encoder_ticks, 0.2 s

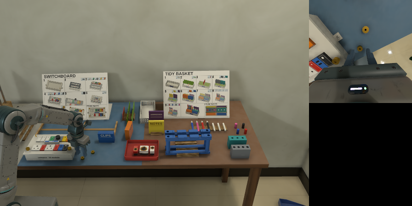R joints -72 20 -8 108 3 52 -4, 253 423 46, 1 0 -100, 92 -39 1, 35. Torso joints 319. Base. Camera 727 -670 1064, -6 84 -54, 100 6 -2
1230,2275,1962,3278,2080,2639,2004,35,319,0,0,2048

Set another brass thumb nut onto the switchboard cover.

1230,2287,1965,3286,2081,2619,2006,35,319,0,0,2048
